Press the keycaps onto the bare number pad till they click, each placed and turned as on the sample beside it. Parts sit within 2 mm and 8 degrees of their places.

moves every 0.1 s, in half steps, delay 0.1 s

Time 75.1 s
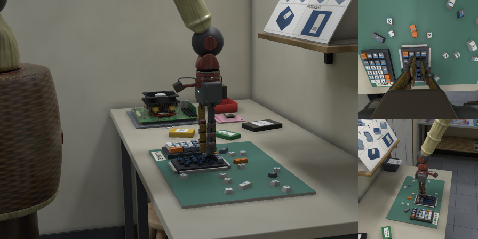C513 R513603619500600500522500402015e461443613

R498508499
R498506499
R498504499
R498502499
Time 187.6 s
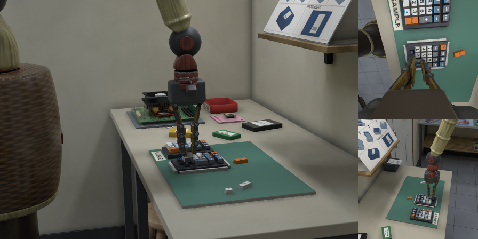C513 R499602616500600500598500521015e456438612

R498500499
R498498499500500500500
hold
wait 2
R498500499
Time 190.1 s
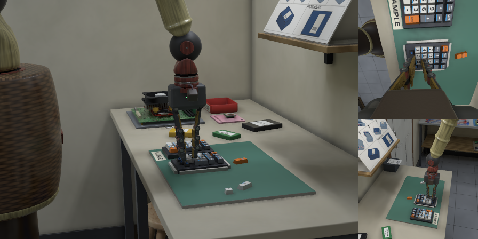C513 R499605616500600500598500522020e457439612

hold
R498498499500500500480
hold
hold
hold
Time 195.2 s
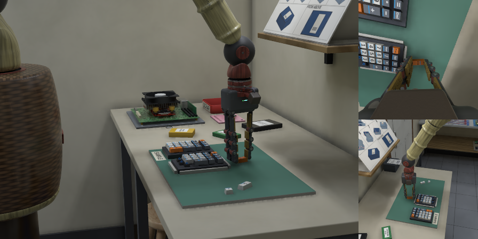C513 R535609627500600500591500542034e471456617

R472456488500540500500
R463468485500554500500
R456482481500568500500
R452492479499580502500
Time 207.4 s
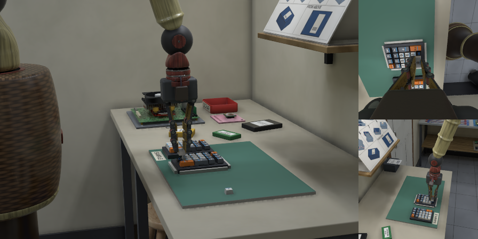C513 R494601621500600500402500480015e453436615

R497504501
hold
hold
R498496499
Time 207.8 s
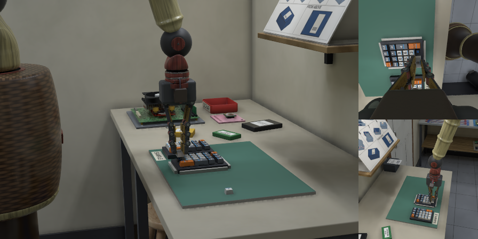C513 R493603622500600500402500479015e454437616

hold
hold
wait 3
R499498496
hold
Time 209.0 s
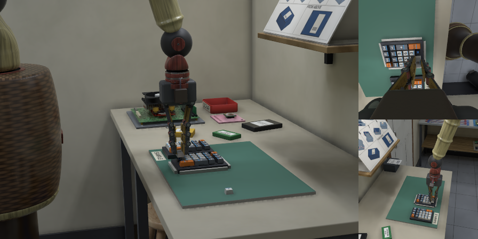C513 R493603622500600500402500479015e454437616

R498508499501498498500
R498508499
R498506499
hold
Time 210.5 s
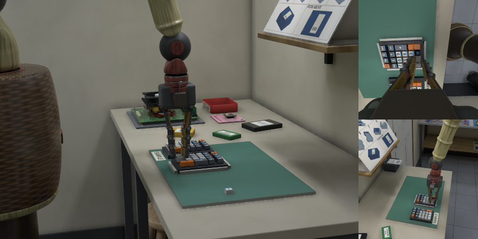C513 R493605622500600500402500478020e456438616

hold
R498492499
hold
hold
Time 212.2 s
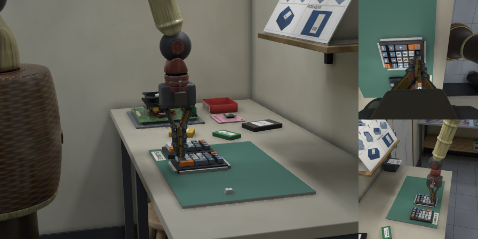C513 R493605622500600500402500478000e456439616

R499520497
R501524498
R501526498
hold
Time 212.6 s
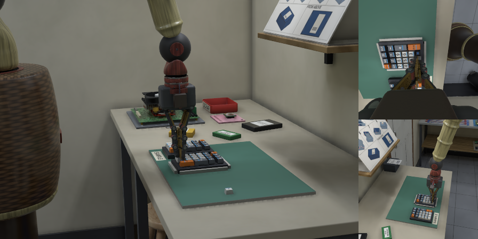C513 R493606622500600500402500478000e457440616

hold
hold
R499514497500500500518
R499502497
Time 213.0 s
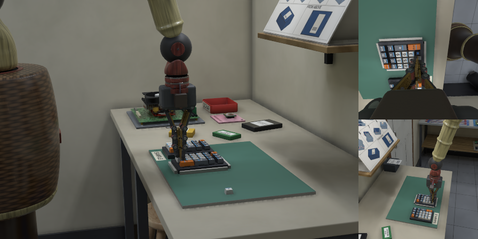C513 R493606622500600500402500478000e457440616

R499486497
R499472496
R507472479
R516482459501502498500
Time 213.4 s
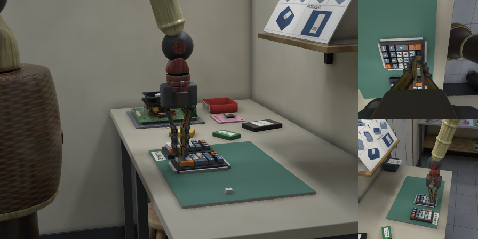C513 R494603622500600500402500478017e455436615

R533494429
R549496405500502500500
R562498386500502500500
R563498378
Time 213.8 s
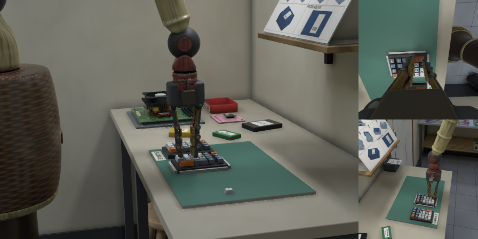C513 R502602606500600501402500479024e458439603

R560498379498502499500
R557496388498504499500
R550502403
R544506416
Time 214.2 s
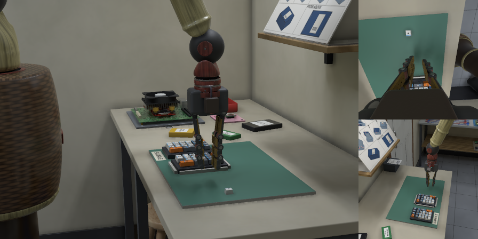C513 R513602585499600501402500481024e461442592

R533516435498502499500
R525520451
R514526471
R510522482
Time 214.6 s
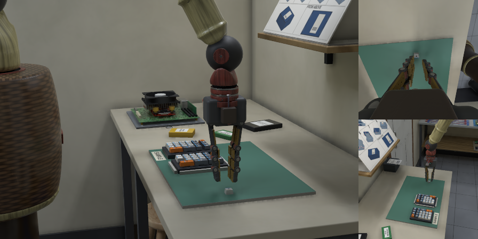C513 R521606570499600501402499482024e464449583

R502518494
R499510497499500497500
R496504501
R497498501
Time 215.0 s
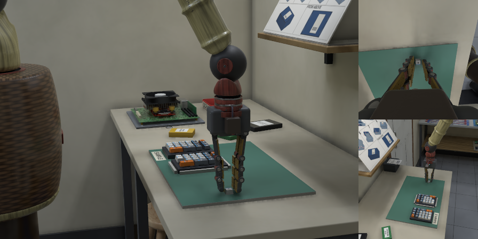C513 R522610568500600501402500482024e466453581

hold
hold
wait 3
R497496503
hold
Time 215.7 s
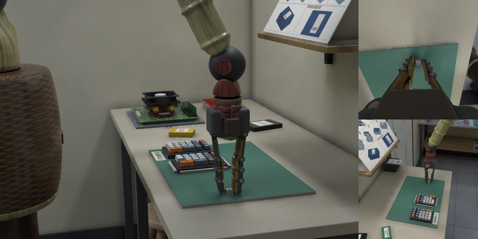C513 R522611568500600500402500482024e466453581

R497496503
hold
hold
R497496501500500500489
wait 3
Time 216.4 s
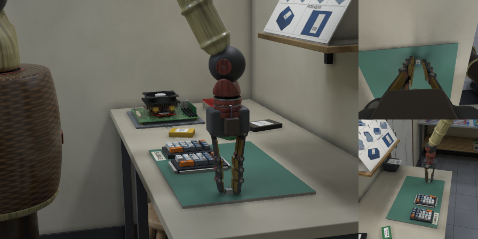C513 R522610568500600500402500482024e466453581

hold
hold
R497494501
R496486507500496500500
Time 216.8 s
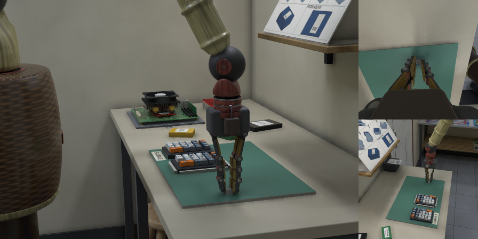C513 R522610568500600500402500482015e466453581

R490474516500490500500
R475462542498470499500
R458454568498448499500
R442460594500424500500
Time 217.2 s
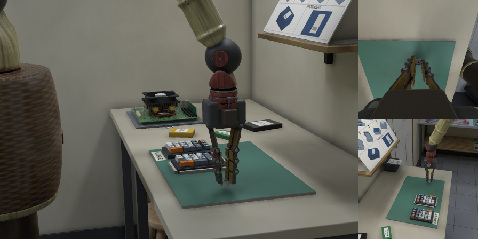C513 R519605574500600500405500468015e464449584

R436472607500408500500
R434488613501396503500
R438496608501390503500
R441498598501392503500
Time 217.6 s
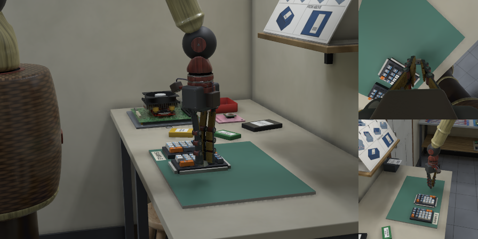C513 R505601598500600499454499411015e458438600

R448498586502400501500
R458498568502416501500
R468500550502434501500
R480502533502460501500
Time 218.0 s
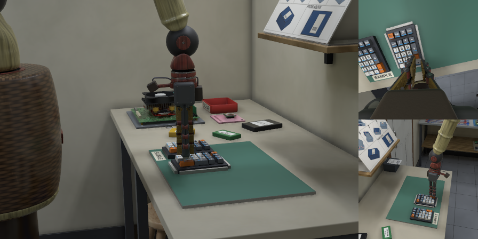C513 R497601612500600499508499400015e455436608

R487504519502480501500
R493504508
R497504501
hold
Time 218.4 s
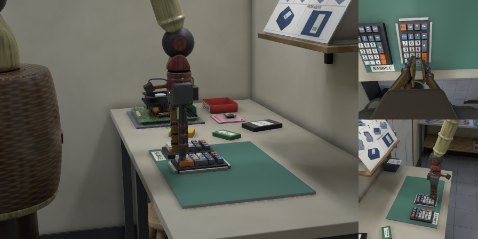C513 R495603615500600500522500402015e455437611

R498498499
hold
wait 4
R499498497
R499498496
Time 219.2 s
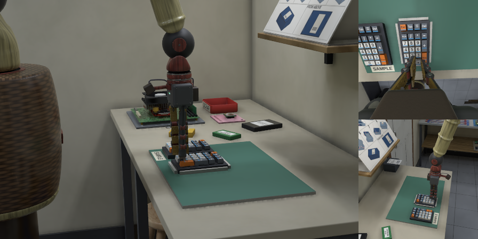C513 R495603615500600500522500402015e455437611

hold
hold
hold
R498500499
R498502499
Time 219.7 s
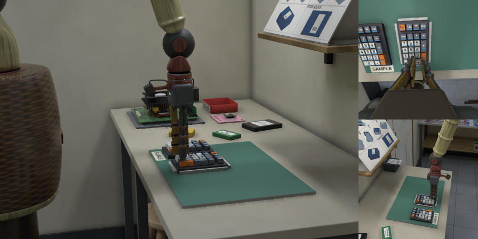C513 R495603615500600500522500402015e455437611

R496506499
R496508499
R496508499
R498506499
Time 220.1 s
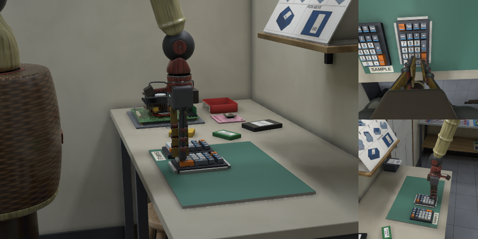C513 R495604615500600500522500402015e456438611

hold
hold
R498498499500500500505
hold
hold
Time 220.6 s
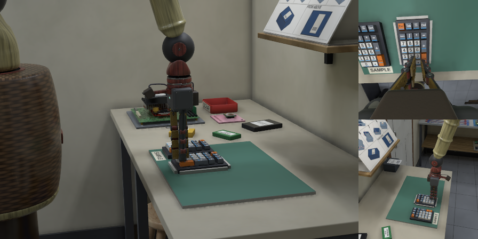C513 R495605615500600500522500402015e456439611

hold
hold
hold
hold
R498496499
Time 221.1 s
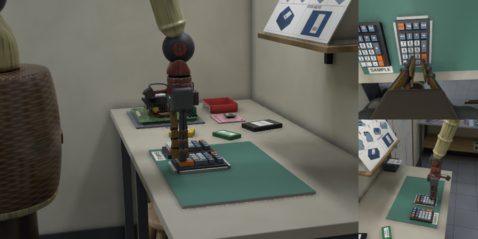C513 R495605615500600500522500402020e456439611

R498492499
hold
Re509496503
R498496499
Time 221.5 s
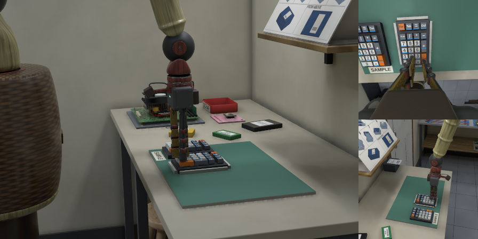C513 R495605615500600500522500402020e456438611

R498496499
R500496500501500498480
R498496499
hold
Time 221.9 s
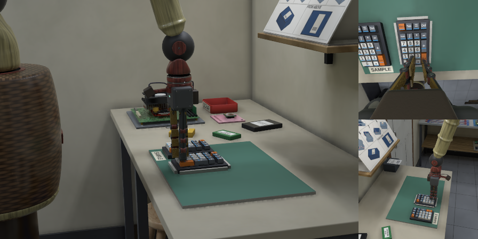C513 R495605615500600500521500402020e456438611

hold
hold
hold
hold
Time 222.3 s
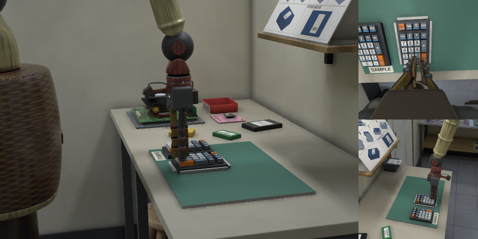C513 R495604615500600500522500402000e456438611

hold
R498498499
R500502500
R500508500
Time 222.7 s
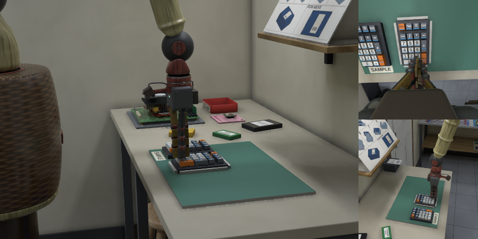C513 R495605615500600500522500402000e456438611

R500514500
R498518499
R498524499
R500526500
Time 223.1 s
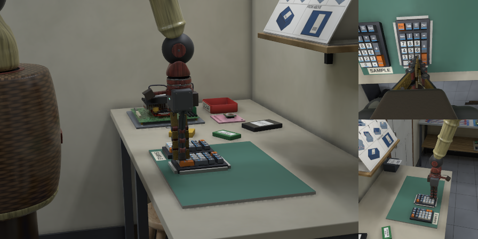C513 R495606615500600500522500402000e457439611

hold
hold
hold
R498514499500500500540
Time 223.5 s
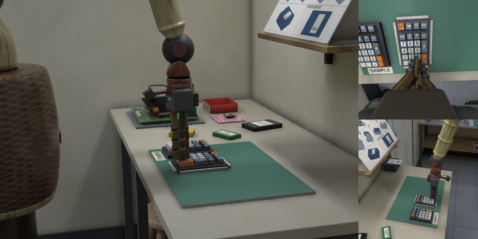C513 R495606615500600500522500402000e458440611

R498498499500500500540
R498470499500500500540
R494438498499500497540
R480412497499500497540
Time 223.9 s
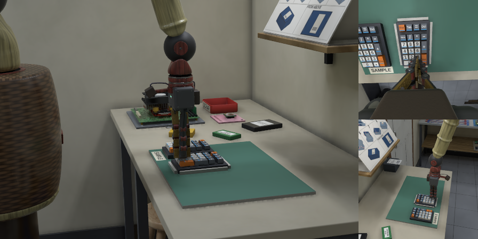C513 R495603615499600500522500402000e457438611

R467408497500500500540
R463420498500500500540
R463436498499500502540
R463460498499500502540
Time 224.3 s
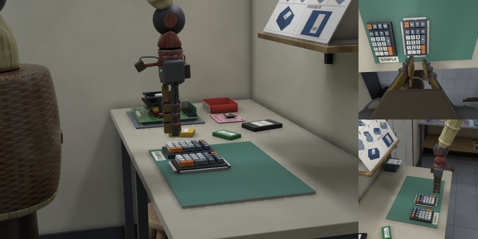C513 R488585615501600500522499402034e442422610

R466478499501500503540
R471492499501500503540
R480496497500500500540
R488498498500500500540
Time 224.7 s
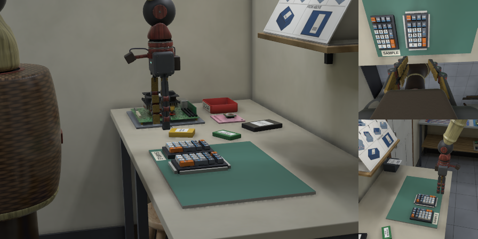C513 R483582615500600500522500402065e439419610

R494498500500500500540
R498498499500500500540
R498498499500500500540
R499498497500500500536
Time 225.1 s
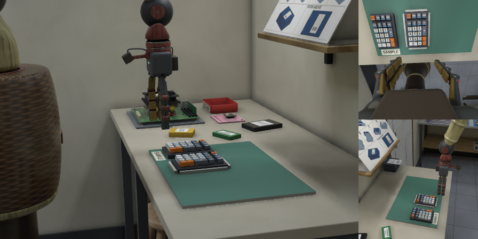C513 R482582615500600500522500402101e438418610

hold
hold
hold
hold
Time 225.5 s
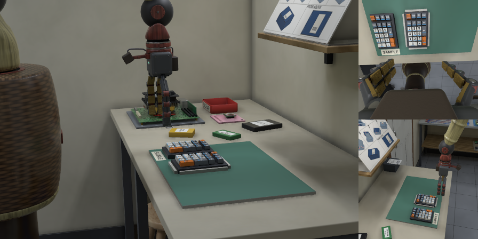C513 R482582615500600500522500402132e438418610

hold
hold
hold
hold
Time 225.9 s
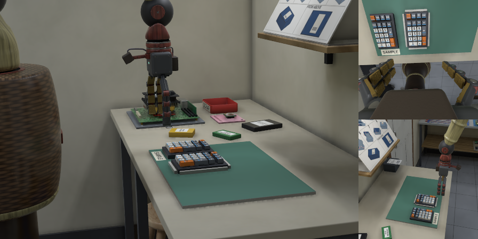C513 R482582615500600500522500402132e438418610

hold
hold
hold
hold
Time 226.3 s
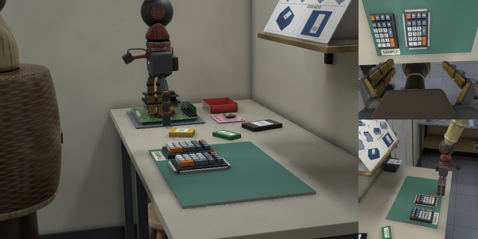C513 R482582615500600500522500402132e438418610

done
